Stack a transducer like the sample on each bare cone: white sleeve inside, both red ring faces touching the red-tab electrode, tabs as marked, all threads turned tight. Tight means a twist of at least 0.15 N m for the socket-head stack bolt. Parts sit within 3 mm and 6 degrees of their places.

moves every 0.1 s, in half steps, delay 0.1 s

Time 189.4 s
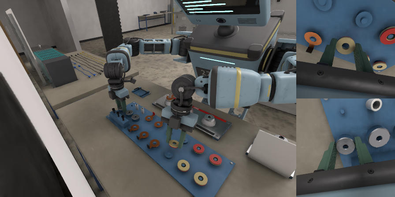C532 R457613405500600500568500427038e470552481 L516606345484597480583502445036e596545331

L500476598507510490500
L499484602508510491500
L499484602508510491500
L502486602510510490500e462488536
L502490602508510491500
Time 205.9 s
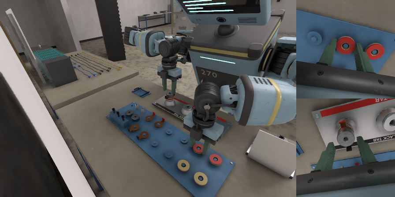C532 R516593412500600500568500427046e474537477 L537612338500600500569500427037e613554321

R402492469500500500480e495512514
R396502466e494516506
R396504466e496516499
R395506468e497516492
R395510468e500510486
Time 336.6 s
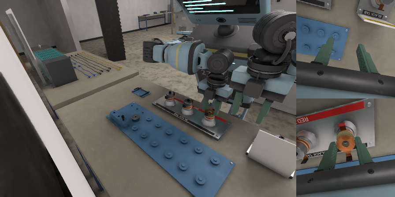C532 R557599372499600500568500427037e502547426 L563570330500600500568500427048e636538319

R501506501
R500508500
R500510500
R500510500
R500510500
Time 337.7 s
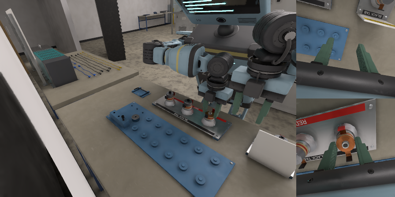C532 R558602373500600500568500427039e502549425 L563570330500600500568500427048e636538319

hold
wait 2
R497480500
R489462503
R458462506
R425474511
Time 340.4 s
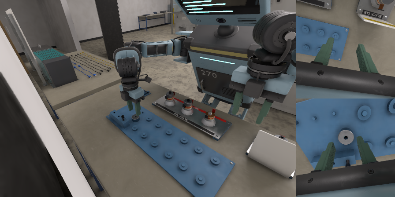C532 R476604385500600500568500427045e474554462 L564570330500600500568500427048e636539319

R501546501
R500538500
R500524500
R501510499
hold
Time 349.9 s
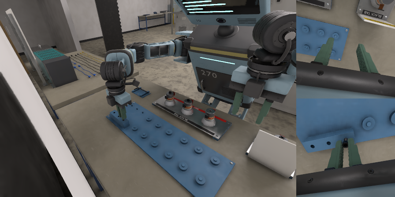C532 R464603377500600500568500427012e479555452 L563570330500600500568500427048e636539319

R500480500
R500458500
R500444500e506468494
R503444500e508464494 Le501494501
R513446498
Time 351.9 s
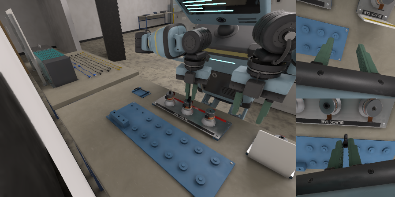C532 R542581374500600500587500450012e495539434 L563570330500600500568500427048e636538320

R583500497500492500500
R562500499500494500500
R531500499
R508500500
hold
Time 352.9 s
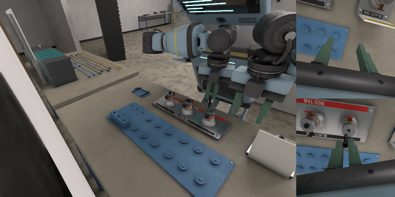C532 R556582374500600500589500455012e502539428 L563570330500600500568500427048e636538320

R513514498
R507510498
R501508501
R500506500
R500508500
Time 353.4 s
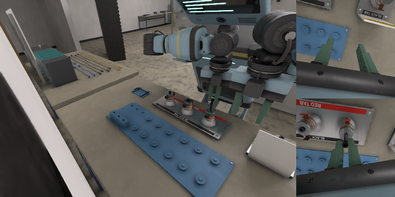C532 R558585373500600500589500455012e503540427 L563570330500600500568500427048e636538320

R500512500
R500520500
R500524500
R500526500
R500528500
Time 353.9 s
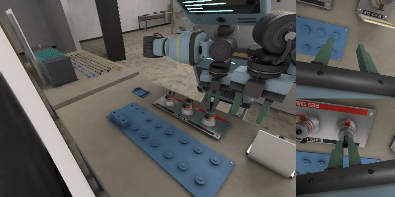C532 R558590373499600500589500455012e503542426 L563570330500600500568500427048e636538320

R500528500
R500526500
R499520501
R500512500
hold
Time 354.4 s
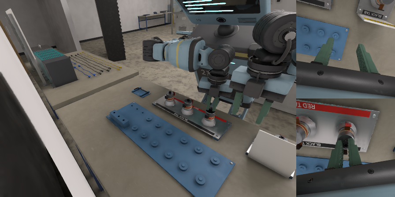C532 R558596373500600500589500455012e502546426 L564570330500600500568500427048e636538320

R499502501
hold
hold
R499502501500546500500e501490501
R500502500500592500500
R500502500500610500500
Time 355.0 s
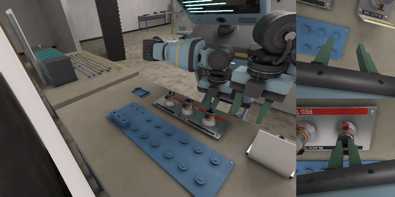C532 R558596373500600499577500436012e502545426 L564570330500600500568500427048e636538320

R500502500500612500500e504482501
R500502500500612500500
R500502500500610500500
R500502500500610500500e506478503
R500502500501610501500
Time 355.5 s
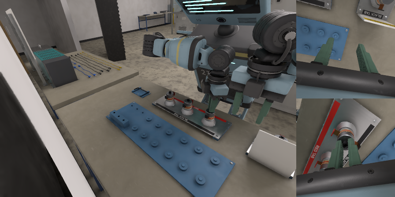C532 R558596373500600500473500404012e503539427 L563570330500600500568500427048e636538320

R500502500501610501500
R500502500500612500500
R500502500500612500500e509476503
R500502500500610500500
R500502500500610500500
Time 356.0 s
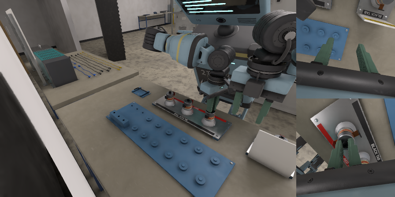C532 R558596373500600500403500474012e505533428 L563570330500600500568500427048e636538320

R499502501500610500500
R499502501501610501500e513472504
R499502501501610501500
R499502501500610503500
R499502501500610503500
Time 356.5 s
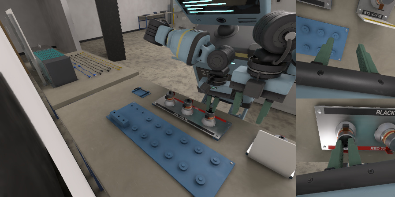C532 R558596373500600500422500562012e507528429 L564570330500600500568500427048e636538320

R499502501500612500500e519466507
R499502501500612500500
R499502501501610501500
R499502501501604501500
R499502501501578501500
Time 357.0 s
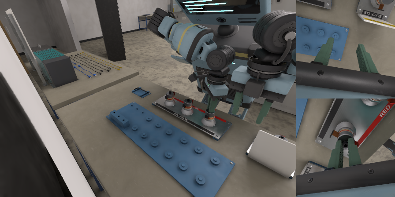C532 R558596373501600500523500597012e513518431 L564570330500600500568500427048e636538320

R500502500501544501500
R500502500500520500500
R500502500500506500500
hold
hold
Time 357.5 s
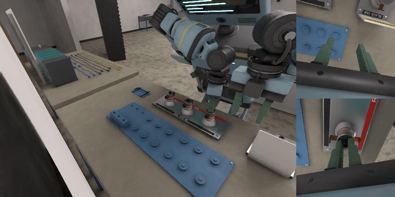C532 R558596373500600500543500590012e515516431 L563570330500600500568500427048e636538320

R500502500500498500510
hold
hold
R500500500
R500500500500476500500
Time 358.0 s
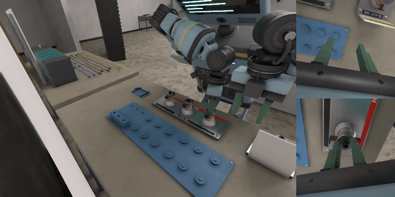C532 R558597373500600500542500591022e515516431 L563570330500600500568500427048e636538320

R500498500500432500500
R500498500500400500500
R501500499500390500500
R501500499500390500500e483528495
R500498500501390499500
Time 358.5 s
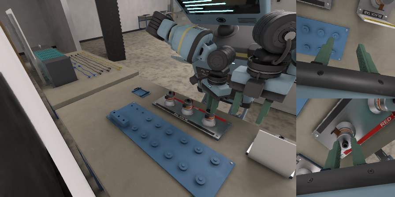C532 R558597373500600500460500592022e510523430 L563570330500600500568500427048e636538320

R500498500501388499500
R500500500499388499500
R500502500499390499500
R500500500500390500500e490522496
R501500499500390500500
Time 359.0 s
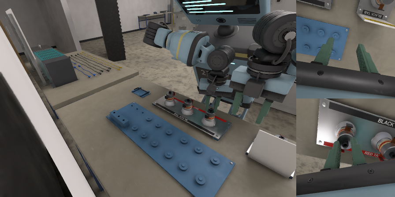C532 R558596373500600500401500512022e505531428 L563570330500600500568500427048e636538320

R501500499500390500500
R500502500500390500500
R500500500500390500500
R500500500501390499500
R499500501501390499500e494520497
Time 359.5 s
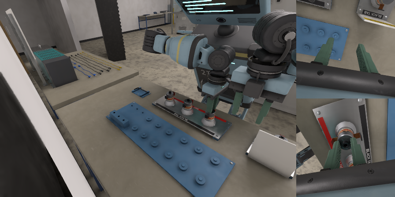C532 R558596373500600500439500421022e503538427 L563570330500600500568500427048e636538320

R500500500500388500500
R500500500500388500500
R500500500500390500500
R500502500500390500500
R500500500501390499500e500510497
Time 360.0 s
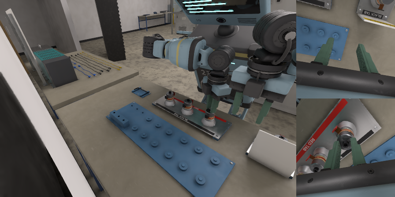C532 R558596373500600500538500407022e502544426 L563570330500600500568500427048e636538320

R500500500501390499500
R500500500500390500500
R500502500500390500500
R500500500500388500500
R500500500500388500500
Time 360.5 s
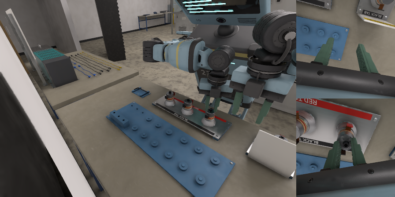C532 R558597373500600500599500485022e502548426 L563570330500600500568500427048e636538320

R500500500500400500500
R501502501500422500500
R500500500500450500500
R500500500500476500500
R500500500
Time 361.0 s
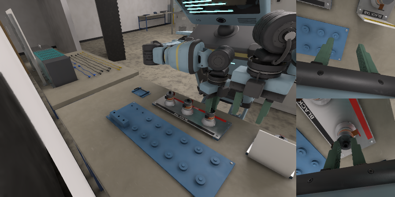C532 R558597373500600500589500546022e502550425 L563570330500600500568500427048e636538320

hold
R500500500500502500478
hold
hold
hold
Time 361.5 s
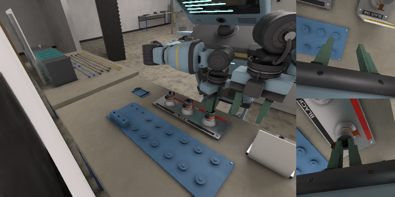C532 R558597373500600500589500545012e502550425 L563570330500600500568500427048e636538320

R500500500500524500500
R500500500500568500500e503486500
R500500500500600500500
R500500500500610500500
R500500500500610500500
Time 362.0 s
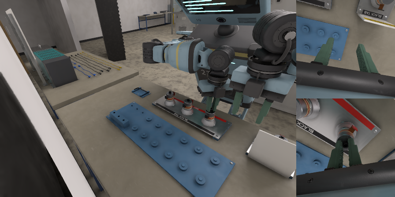C532 R558597373500600500598500483012e502547426 L563570330500600500568500427048e636538320

R500500500500610500500e503482503
R500500500500612500500
R500500500500612500500
R500500500500610500500
R500500500500610500500
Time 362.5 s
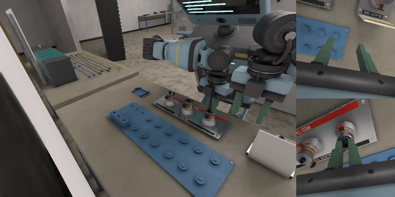C532 R558597373500600500535500406012e502543426 L563570330500600500568500427048e636538320

R500500500501610501500e506476503
R500500500501610501500
R500500500499610501500
R499500501499612501500
R499500501500612500500
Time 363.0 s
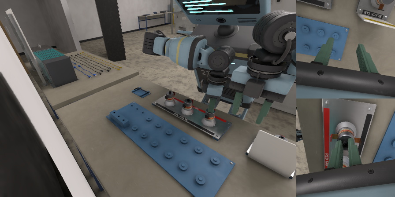C532 R558597373500600500437500422012e503538427 L563570330500600500568500427048e636538320

R499500501500610500500
R499500501501610501500e511472503
R499500501501610501500
R501500501501610501500
R501500501500610500500
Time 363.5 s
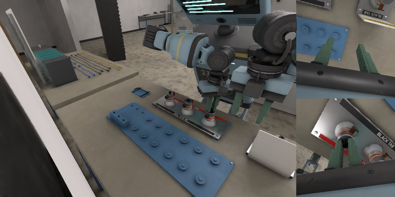C532 R558597373500600500401500514012e505532428 L564570330500600500568500427048e636538320

R501500501500610500500
R501500501501610501500e517466505
R501500501501610501500
R501500501501612501500
R501500501501612501500
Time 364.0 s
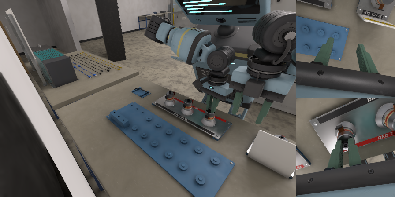C532 R558597373500600500462500593012e509524430 L563570330500600500568500427048e636538320

R501500501501610501500
R501500501499610501500
R501500501499610501500
R500498500500586500500
R500498500500542500500
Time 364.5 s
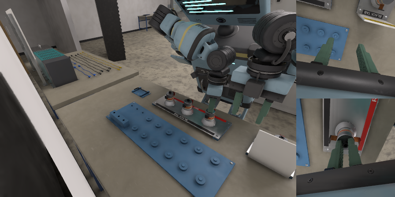C532 R558597373500600499555500584012e515516431 L563570330500600500568500427048e636538320

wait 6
R500496500
hold
hold
R500496500500500500510
R500496500500500500509
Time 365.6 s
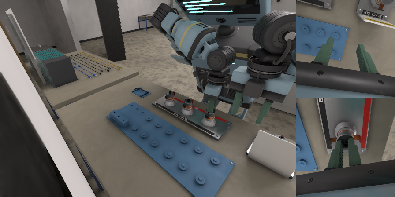C532 R558597373500600500559500581012e515515431 L563570330500600500568500427048e636538320

hold
hold
R500502500500474500500
R500502500501430499500
R500502503501400499500
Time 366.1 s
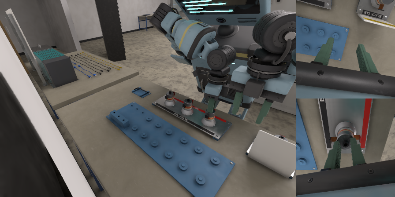C532 R558596373500600500546500589021e513517431 L564570330500600500568500427048e636538320

R500500500500392500500
R500500500500390500500e484526493
R500500500500390500500
R500500500500390500500
R500502500500390500500
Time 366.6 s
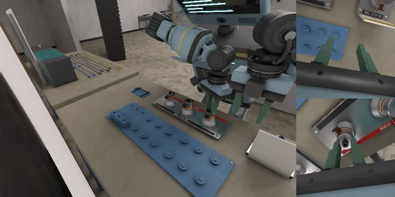C532 R558596373500600500449500586021e508526429 L564570330500600500568500427048e636538320

R500502500500390500500
R500500500500388500500
R500500500501390499500
R500500500501390499500e491520497
R500500500499390499500
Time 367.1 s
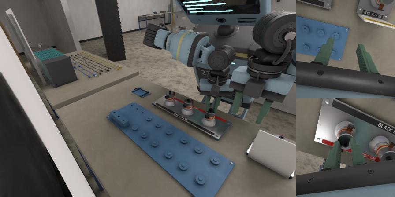C532 R558597373500600501400500500021e505533428 L563570330500600500568500427048e636538320

R500500500499390499500
R500502500500390500500
R500500500500388500500
R500500500500388500500
R500500500500390500500
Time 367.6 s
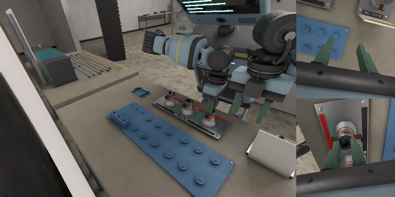C532 R558597373500600500441500419021e503539427 L563570330500600500568500427048e636538320

R500500500500390500500
R500500500500390500500e501510496
R500500500501390499500
R500500500500388500500
R500500500500390500500
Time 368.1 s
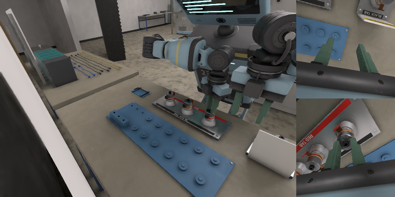C532 R558596373500600500549500413021e502544426 L564570330500600500568500427048e636538320

R500500500500390500500
R500500500500390500500
R500502500500390500500
R500500500500390500500
R500500500500390500500e503504497
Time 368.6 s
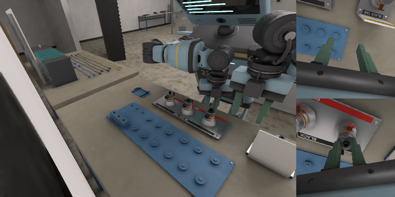C532 R558597373500600500600500497021e501549426 L563570330500600500568500427048e636538320

R500500500500414500500
R500500500500458500500
hold
hold
R500500500500502500479
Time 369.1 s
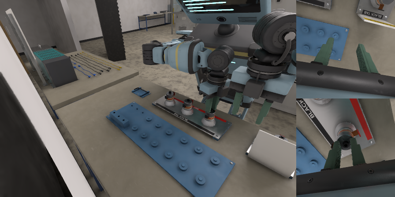C532 R558597373500600500589500545021e501549425 L563570330500600500568500427048e636537320

hold
hold
hold
R500500500500524500500
R500500500500568500500
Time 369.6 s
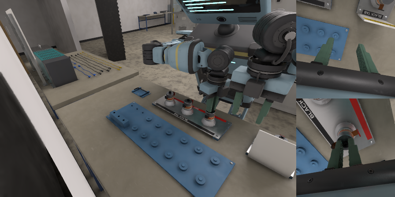C532 R558597373500600500590500543012e501549425 L563570330500600500568500427048e637537320

R500500500501600501500
R500500500501610501500
R500500500499610501500
R500500500499610501500e500482503
R499500499500610500500
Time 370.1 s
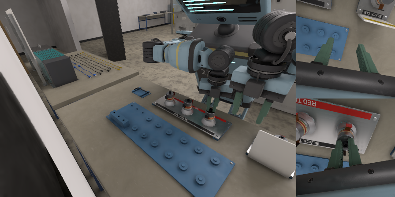C532 R558597373500600500583500444012e502546426 L563570330500600500568500427048e637537320

R499500499500612500500
R499500499500612500500
R500500500500610500500e501480504
R499500501500610500500
R499500501500610503500
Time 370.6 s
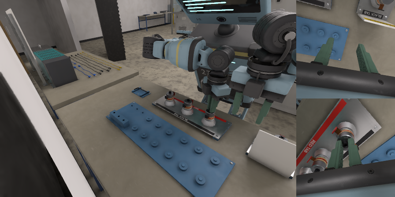C532 R558597373501600500494500400012e502542427 L564570330500600500568500427048e636538320

R499500501501610501500
R499500501501610501500e509474503
R499500501500612500500
R499500501500612503500
R499500501501610501500
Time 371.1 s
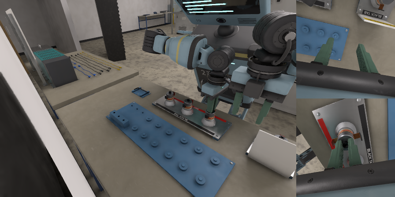C532 R558597373500600500411500455012e504536427 L563570330500600500568500427048e636538320

R499500501501610501500
R500500503500610500500
R500500503500610500500e511468505
R500500503501610501500
R500500503501610501500
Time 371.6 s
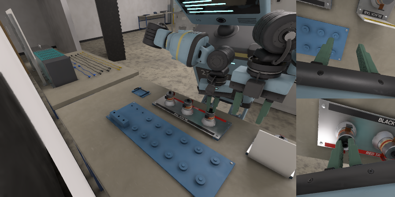C532 R558597373501600500416501554012e506529429 L563570330500600500568500427048e636538320

R500500503501610501500
R501500501501610501500
R501500501501610501500
R501500501501610501500
R501500501501610501500e527464507
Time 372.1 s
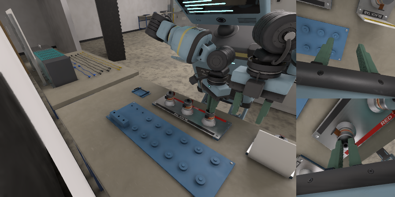C532 R558597373500600500503500600012e511522430 L563570330500600500568500427048e636538320

R501500501500610500500
R501500501500586500500
R500500500500542500500
hold
hold
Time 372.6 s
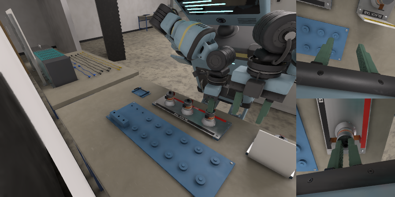C532 R558597373500600500559500581012e515516431 L563570330500600500568500427048e636538320

R500500500500500500500
hold
R500500500500500500510
R500500500500500500509
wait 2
R500500500500474500500
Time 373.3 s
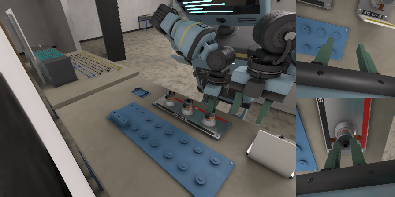C532 R558597373500600500559500580021e515516431 L563570330500600500568500427048e636538320

R500500500500430500500
R500500500500402500500
R500500500500392500500
R500500500500390500500
R500500500500388500500
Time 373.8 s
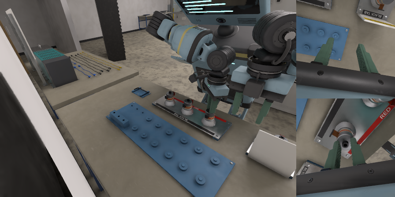C532 R558597373500600500479500598021e509523430 L563570330500600500568500427048e636538320

R500500500500388500500
R500500500500390500500
R500500500501390499500e490526493
R501500501501390499500
R500500500500390500500
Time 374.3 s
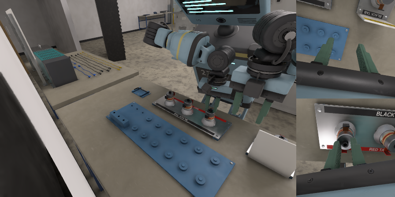C532 R558597373500600500405500531021e505531428 L563570330500600500568500427048e636538320

R500502500499390499500
R500500500499390499500
R500500500500390500500e496518496
R501500499500388500500
R500502500500388500500
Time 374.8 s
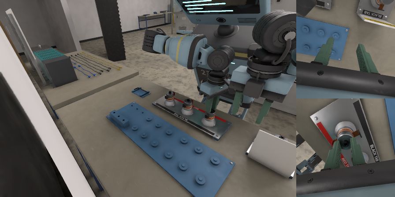C532 R558597373500600500425500434021e503538427 L563570330500600500568500427048e636538320

R500500500501390499500
R500500500500390500500
R500500500500390500500
R500502500500390500500
R500500500500390500500e500510497
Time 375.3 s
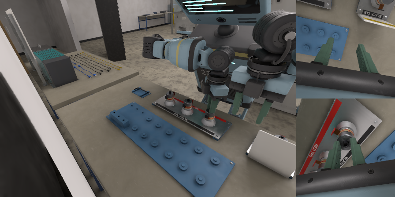C532 R558597373500600500508500400021e502543426 L564570330500600500568500427048e636538320

R500500500500388500500
R500500500500388500500
R500500500501390499500
R500500500500390500500
R500500500500390500500
